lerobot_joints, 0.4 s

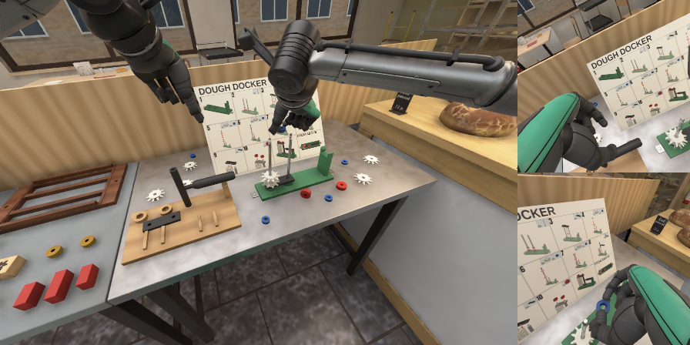R joints 118 18 -89 90 60 -85 115, 633 42 204, 23 35 -91, 83 -55 0, 8, tips 18 31 107, 18 61 108, 7 45 63, -10 43 56, -22 42 51. L joints 125 59 -79 115 75 -94 87, 548 204 281, 13 -23 -97, -87 -49 0, 17, tips 15 -25 124, 15 -70 126, 6 -43 74, -10 -40 66, -21 -39 59. Torso joints 135. Base. Head 10 24. Camera 213 17 418, 75 16 -64, 17 -98 -5
{"right_j1.pos": 118.4, "right_j2.pos": 18.0, "right_j3.pos": -88.8, "right_j4.pos": 90.0, "right_j5.pos": 59.7, "right_j6.pos": -84.7, "right_j7.pos": 115.0, "right_grip.pos": 8, "right_thumb_x.pos": 18.0, "right_thumb_y.pos": 30.7, "right_thumb_z.pos": 107.1, "right_index_x.pos": 18.4, "right_index_y.pos": 61.4, "right_index_z.pos": 108.2, "right_middle_x.pos": 6.6, "right_middle_y.pos": 45.1, "right_middle_z.pos": 62.8, "right_ring_x.pos": -10.2, "right_ring_y.pos": 43.0, "right_ring_z.pos": 56.2, "right_little_x.pos": -22.1, "right_little_y.pos": 42.0, "right_little_z.pos": 51.0, "left_j1.pos": 125.5, "left_j2.pos": 59.5, "left_j3.pos": -79.0, "left_j4.pos": 114.8, "left_j5.pos": 74.6, "left_j6.pos": -94.1, "left_j7.pos": 86.6, "left_grip.pos": 18, "left_thumb_x.pos": 14.9, "left_thumb_y.pos": -24.6, "left_thumb_z.pos": 124.5, "left_index_x.pos": 15.5, "left_index_y.pos": -69.7, "left_index_z.pos": 126.0, "left_middle_x.pos": 6.4, "left_middle_y.pos": -43.3, "left_middle_z.pos": 73.7, "left_ring_x.pos": -9.9, "left_ring_y.pos": -40.0, "left_ring_z.pos": 65.8, "left_little_x.pos": -21.4, "left_little_y.pos": -38.7, "left_little_z.pos": 59.3, "t1.pos": 134.7, "forward.pos": 0.0, "left.pos": 0.0, "turn_left.pos": 0.0, "pan.pos": 10.0, "tilt.pos": 24.0}

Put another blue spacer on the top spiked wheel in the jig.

{"right_j1.pos": 117.6, "right_j2.pos": 16.6, "right_j3.pos": -89.5, "right_j4.pos": 90.7, "right_j5.pos": 58.6, "right_j6.pos": -86.0, "right_j7.pos": 118.1, "right_grip.pos": 0, "right_thumb_x.pos": 17.0, "right_thumb_y.pos": 33.2, "right_thumb_z.pos": 105.1, "right_index_x.pos": 18.4, "right_index_y.pos": 57.4, "right_index_z.pos": 106.2, "right_middle_x.pos": 6.6, "right_middle_y.pos": 44.1, "right_middle_z.pos": 65.3, "right_ring_x.pos": -10.2, "right_ring_y.pos": 42.0, "right_ring_z.pos": 58.2, "right_little_x.pos": -21.1, "right_little_y.pos": 41.5, "right_little_z.pos": 52.4, "left_j1.pos": 125.5, "left_j2.pos": 59.6, "left_j3.pos": -79.0, "left_j4.pos": 114.8, "left_j5.pos": 74.7, "left_j6.pos": -94.1, "left_j7.pos": 86.6, "left_grip.pos": 17, "left_thumb_x.pos": 14.9, "left_thumb_y.pos": -23.9, "left_thumb_z.pos": 124.4, "left_index_x.pos": 15.4, "left_index_y.pos": -69.5, "left_index_z.pos": 126.0, "left_middle_x.pos": 6.4, "left_middle_y.pos": -43.4, "left_middle_z.pos": 73.9, "left_ring_x.pos": -9.9, "left_ring_y.pos": -40.0, "left_ring_z.pos": 65.2, "left_little_x.pos": -21.2, "left_little_y.pos": -38.6, "left_little_z.pos": 59.2, "t1.pos": 134.7, "forward.pos": 0.0, "left.pos": 0.1, "turn_left.pos": 0.0, "pan.pos": 9.8, "tilt.pos": 24.0}
